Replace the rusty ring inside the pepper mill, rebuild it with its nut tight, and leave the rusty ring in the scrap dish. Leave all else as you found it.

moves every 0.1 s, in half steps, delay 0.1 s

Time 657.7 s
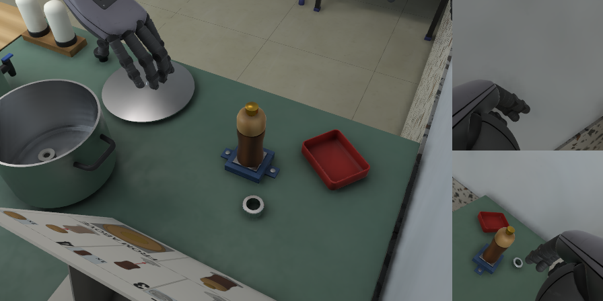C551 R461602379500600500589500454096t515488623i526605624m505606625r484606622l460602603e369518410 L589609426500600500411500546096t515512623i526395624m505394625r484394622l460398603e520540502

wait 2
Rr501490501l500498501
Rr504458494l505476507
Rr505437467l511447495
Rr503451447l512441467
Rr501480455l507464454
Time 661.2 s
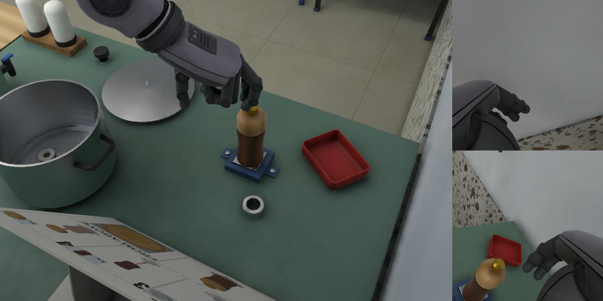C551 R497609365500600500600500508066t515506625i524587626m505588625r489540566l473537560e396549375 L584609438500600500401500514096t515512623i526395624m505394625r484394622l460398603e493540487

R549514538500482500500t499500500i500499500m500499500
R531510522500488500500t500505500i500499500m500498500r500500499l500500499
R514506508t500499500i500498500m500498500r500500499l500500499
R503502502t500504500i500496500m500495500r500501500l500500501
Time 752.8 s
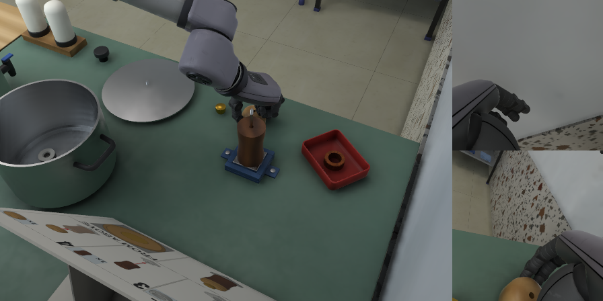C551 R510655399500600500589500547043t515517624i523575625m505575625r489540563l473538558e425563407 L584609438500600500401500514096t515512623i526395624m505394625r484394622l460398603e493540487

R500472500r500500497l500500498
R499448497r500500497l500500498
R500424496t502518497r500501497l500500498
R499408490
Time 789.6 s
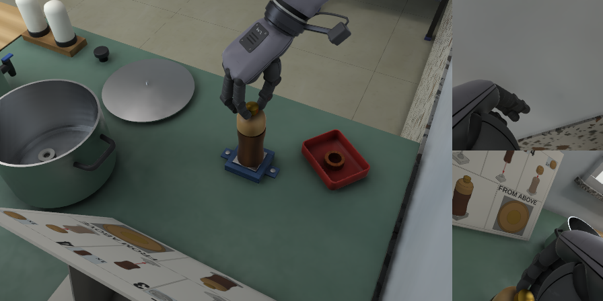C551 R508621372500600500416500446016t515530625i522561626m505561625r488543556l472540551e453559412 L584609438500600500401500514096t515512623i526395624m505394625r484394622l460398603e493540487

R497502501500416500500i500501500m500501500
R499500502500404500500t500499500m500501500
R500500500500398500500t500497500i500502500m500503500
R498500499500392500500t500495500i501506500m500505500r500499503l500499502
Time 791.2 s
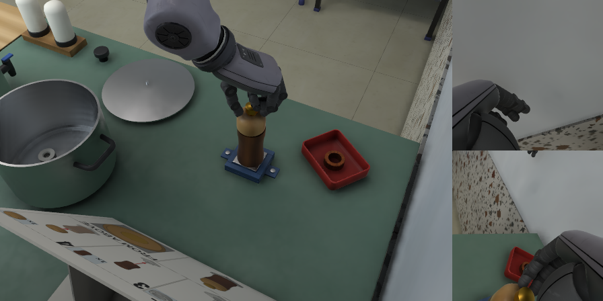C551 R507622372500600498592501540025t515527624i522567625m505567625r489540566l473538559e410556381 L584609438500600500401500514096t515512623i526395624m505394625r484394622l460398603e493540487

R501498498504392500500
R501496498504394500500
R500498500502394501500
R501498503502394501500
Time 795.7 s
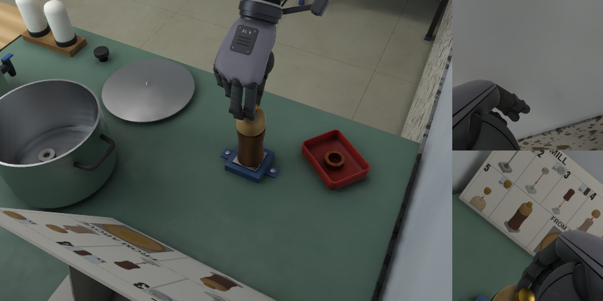C551 R508622372501600500441501420014t515533624i522561625m505561625r488543556l472540551e447561415 L584609438500600500401500514096t515512623i526395624m505394625r484394622l460398603e493540487

R498498499501576503500
R500498500501548503500
hold
R498498499499504502500
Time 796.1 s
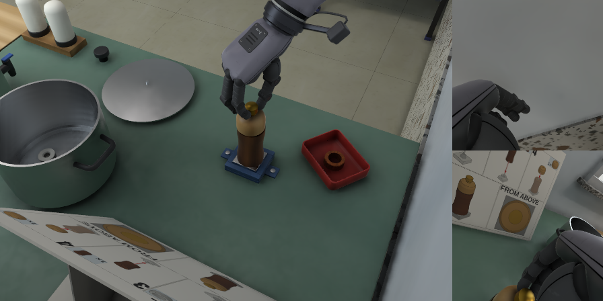C551 R507622372501600500411500454014t515532624i522561625m505561625r488543556l472540551e454559411 L584609438500600500401500514096t515512623i526395624m505394625r484394622l460398603e493540487

hold
hold
Rt502512496i500495498m500493497l500501500
R500500500500494500500t500504499i500498500m500498499l500501500
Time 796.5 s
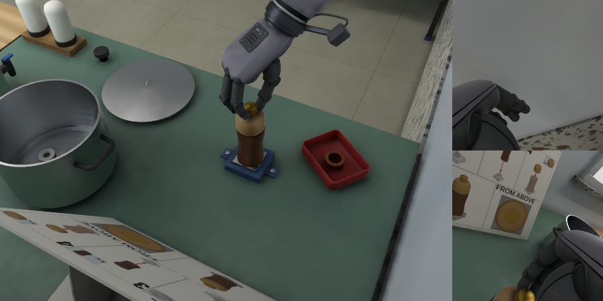C551 R507622372500600499411500454014t515532624i522561625m505561625r488543556l472540551e455559411 L584609438500600500401500514096t515512623i526395624m505394625r484394622l460398603e493540487

R500500500500468500500t500499500i500501500m500501500l500499500
R500500500501438498500l500499500
R497500501501414498500i500501500m500501500
R499500502500402500500t499500500i500501500m500501500
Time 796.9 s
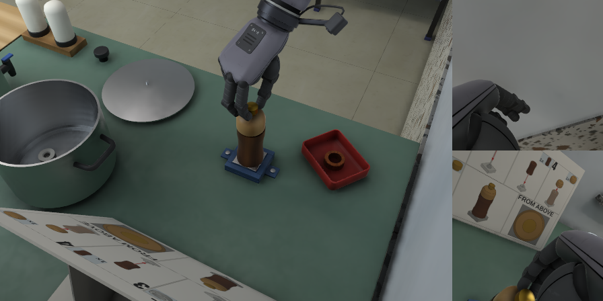C551 R507622372501600500436501423018t515530624i522563625m505562626r488543556l472539551e446561415 L584609438500600500401500514096t515512623i526395624m505394625r484394622l460398603e493540487

R499502502500396500500t500498500i500503500m500503500
R497502501498392499500t500497500i500503500m500503500
R498500499498392499500m500503500
R498500499499392497500m500502500r500499504l500499503
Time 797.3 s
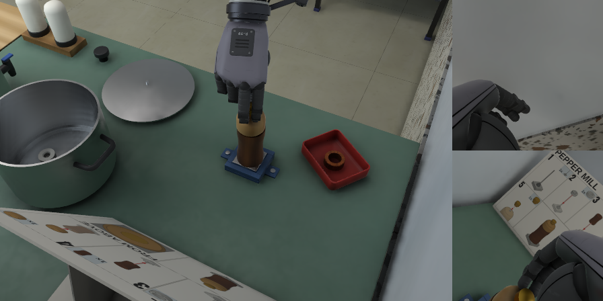C551 R507622372499600501507501400023t515528624i522566625m505566626r488543556l472539551e428562419 L584609438500600500401500514096t515512623i526395624m505394625r484394622l460398603e493540487

R500500500499392497500r500499505l500499504
R498500499499392497500r500499505l500499505
R500498500501392498500r500499505l500499504
R500498500501396498500m500501500
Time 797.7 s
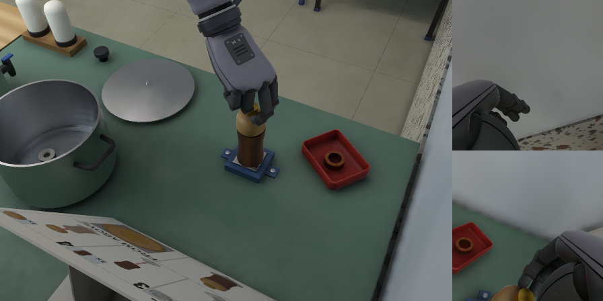C551 R507622372499600500575501434024t515527624i522566625m505566625r489541562l473538557e412561411 L584609438500600500401500514096t515512623i526395624m505394625r484394622l460398603e493540487

R500498500501404498500l500500502
R500498500502420497500i500501500r500500502
R500498500504452498500l500500501
Rl500500501
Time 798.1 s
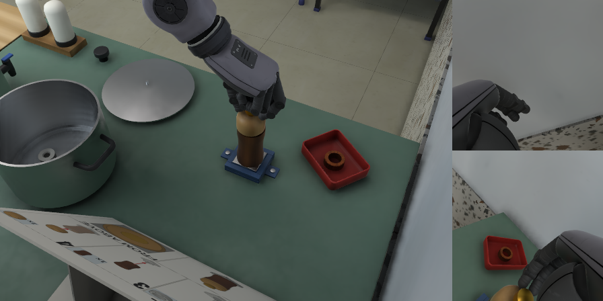C551 R507621372500600500599500485025t515527624i522567625m505567625r489541565l473538559e407559397 L584609438500600500401500514096t515512623i526395624m505394625r484394622l460398603e493540487

hold
R500502500500500500500
R500500500
hold
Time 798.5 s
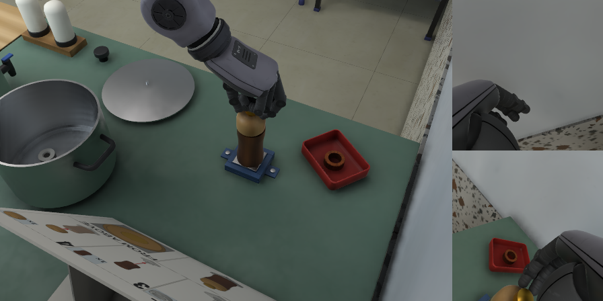C551 R507622372500600500599500486025t515527624i522567625m505567625r489541565l473538559e407559396 L584609438500600500401500514096t515512623i526395624m505394625r484394622l460398603e493540487

Rt500502500i500499500m500498500r500499501
Rt500505500i500496500m500495500
Rm500495500
Rt500505500i500496500m500495500
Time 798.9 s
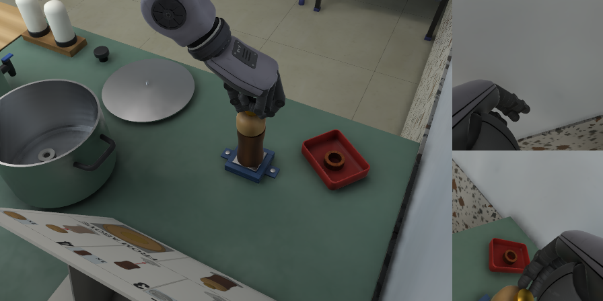C551 R507621372500600500599500486019t515530625i522564625m505563625r489540566l473538559e406559397 L584609438500600500401500514096t515512623i526395624m505394625r484394622l460398603e493540487

Rt500499500i500496500m500495500
Ri500496500m500499500
Rt500503499i500500499m500499499
R500502500t501511497i500498499m500497498r500501499l500500499
R500502500500506500500t501517495i500495498m500493497r500500497l500500497
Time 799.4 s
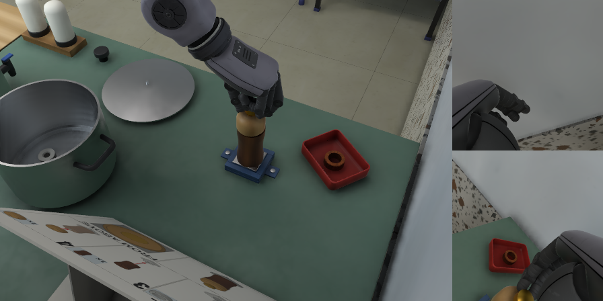C551 R507622372500600500599500486017t515530625i522562625m505561625r489540566l473538559e407559397 L584609438500600500401500514096t515512623i526395624m505394625r484394622l460398603e493540487

R501500498500532500500t502519494i499492498m500491497
R500500500500562500500r500500497l500500498
R499500502500586500500m500491496r500500497l500500498
R500500500500600500500r500500497l500500498
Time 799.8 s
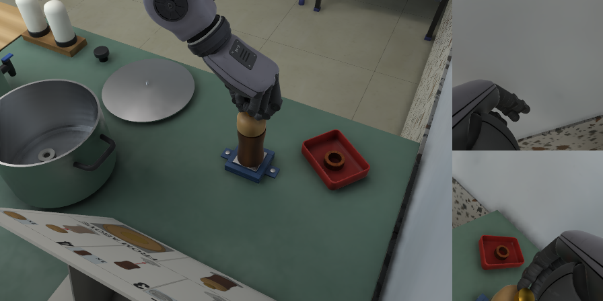C551 R507622372500600501590501456014t515532624i522561625m505561626r489540563l473538556e409561407 L584609438500600500401500514096t515512623i526395624m505394625r484394622l460398603e493540487

R502500501499604502500r500500497l500500498
R502500501499608502500
R502500501497610501500r500501497l500501498
R500500500497608501500
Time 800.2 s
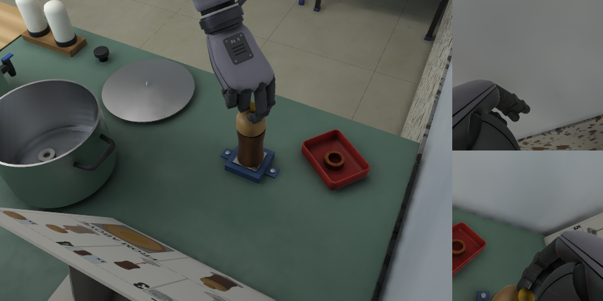C551 R507622372501600502535501406014t515532624i522561625m505560625r489540559l473538554e423562419 L584609438500600500401500514096t515512623i526395624m505394625r484394622l460398603e493540487

R500500500499606502500
R500500500501610503500r500501499l500501498
R500500500501608503500
R500500500501606503500
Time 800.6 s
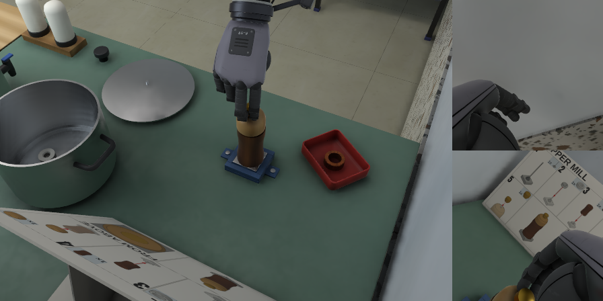C551 R507622372502600500458501409014t515532624i522561625m505560625r488541557l472539552e442561417 L584609438500600500401500514096t515512623i526395624m505394625r484394622l460398603e493540487

R500500500501596503500r500501499l500501500
R498498499501580503500
R497498501501546503500
R500498500501518503500
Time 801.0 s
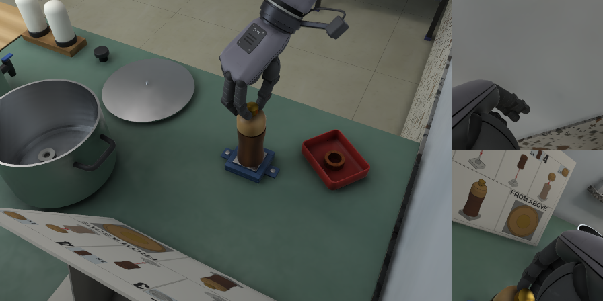C551 R507622372501600499413501451014t515532624i522561625m505560625r488543556l472540551e454559411 L584609438500600500401500514096t515512623i526395624m505394625r484394622l460398603e493540487

hold
R500500500
Rt501513496i500495498m500494497
Rt500504499i500498499m500498499
R500500500500494500500t500499500i500501500m500501500
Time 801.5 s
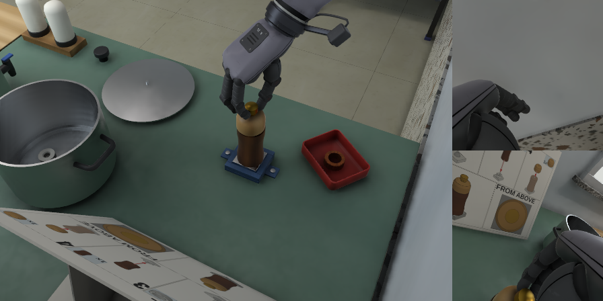C551 R507622372500600499411500454014t515532624i522561625m505561625r488543556l472540551e455559411 L584609438500600500401500514096t515512623i526395624m505394625r484394622l460398603e493540487

R500500500500468500500
R500500500501440498500i500501500m500501500
R497500501501414498500t500499500i500501500m500501500
R497500501500402500500t500497500i500503500m500503500
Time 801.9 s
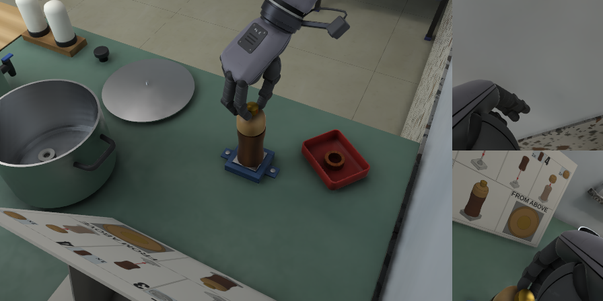C551 R508622372501600500429501430018t515530624i522563625m505562625r488543556l472540551e447561415 L584609438500600500401500514096t515512623i526395624m505394625r484394622l460398603e493540487

R497502501498396499500t500496500i500504500m500503500
R500500500498394499500t500498500i500502500
R500500500498392499500i500501500m500502500r500499504l500498503
R500500500499392497500r500499505l501498505
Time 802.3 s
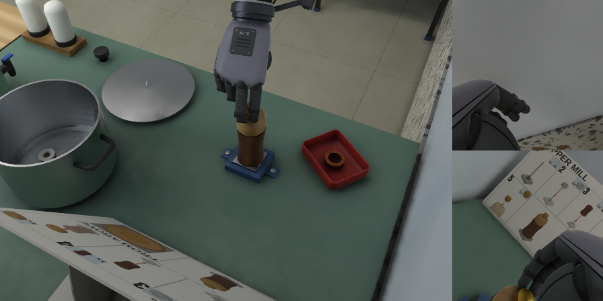C551 R507622372499600501497501400024t515526624i522566625m505565625r488543556l472540551e428562419 L584609438500600500401500514096t515512623i526395624m505394625r484394622l460398603e493540487

R498500499501394498500i500501500r500499505l501498506
R498500499501394498500m500501500r500499505
R500498500500394496500r500499504l500500503
R500498500502392497500r500499503
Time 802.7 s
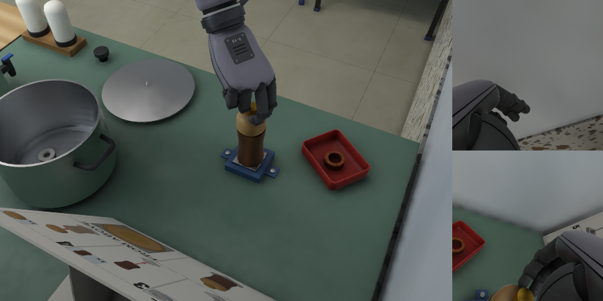C551 R507622372499600500567501426025t515526624i522567625m505566625r489541563l473538558e412561412 L584609438500600500401500514096t515512623i526395624m505394625r484394622l460398603e493540487

R500498500501392498500l500500501
R501498498501394498500r500500501
R500500500501394498500
R500498500503394499500
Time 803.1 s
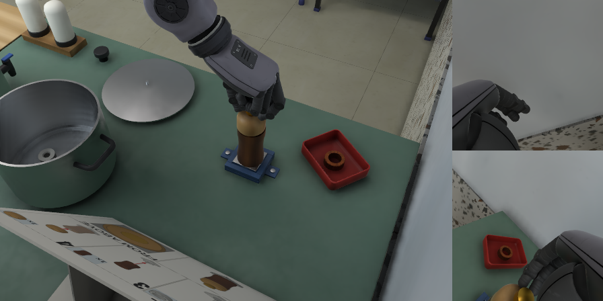C551 R507622372499600499600501496025t515526624i522567625m505567625r489540565l473538559e407558391 L584609438500600500401500514096t515512623i526395624m505394625r484394622l460398603e493540487

R502498501504394500500
R502498501504394500500
R501498498503404499500
R500498500503420499500
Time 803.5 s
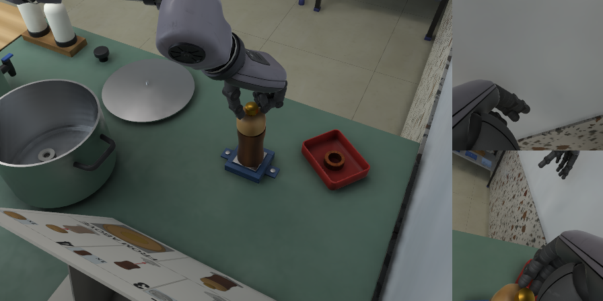C551 R507622372499600499576501565026t515526624i522567625m505567625r489540565l473538559e417555374 L584609438500600500401500514096t515512623i526395624m505394625r484394622l460398603e493540487

R500498500504454500500
R502498501504482500500
R500500500502496501500r500500501
hold
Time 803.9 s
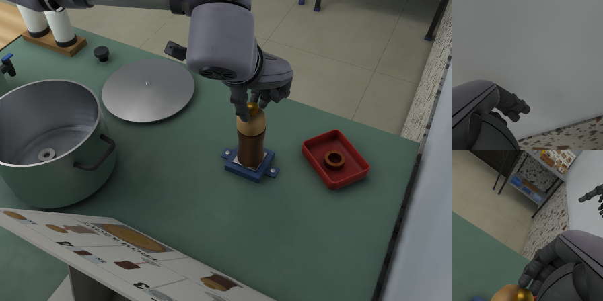C551 R507622372500600500554500584026t515526624i522567625m505567625r489540566l473538559e422555372 L584609438500600500401500514096t515512623i526395624m505394625r484394622l460398603e493540487

Rt500502500m500499500
Rt500505500i500496500m500495500
R499500502t500505500
Rt500505500i500496500m500495500
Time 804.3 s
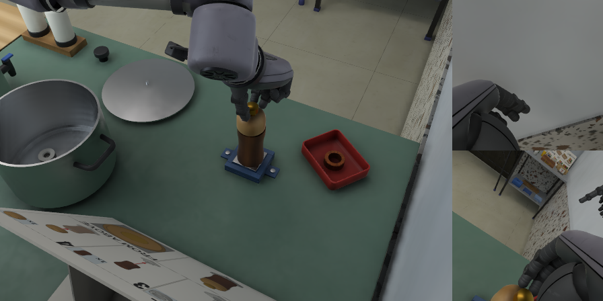C551 R507622372500600500554500584020t515529624i522565625m505564625r489540566l473538559e422555372 L584609438500600500401500514096t515512623i526395624m505394625r484394622l460398603e493540487

R499502502t500499500i500496500m500495500
Ri500496500m500495500
Rt500503499i500501500m500499500
Rt501511498i500499500m500499499r500500499
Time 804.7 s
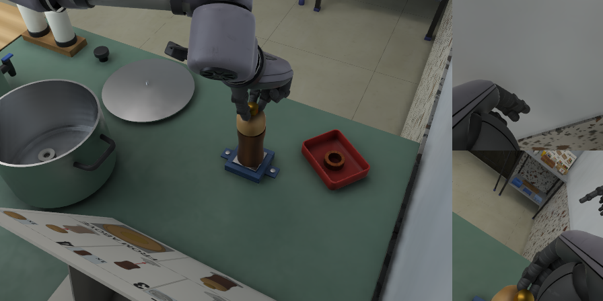C551 R507622373500600500554500584017t515528625i522561625m505559626r489540566l473538559e422555372 L584609438500600500401500514096t515512623i526395624m505394625r484394622l460398603e493540487

R498500499500506500500t502517495i500496498m500496497r500500497l500500497
R500500500500536500500t502519494i499492497m500492496
R499500502500568500500r500500497
R499500502498584499500t502516495i499491497r500500497l500500498
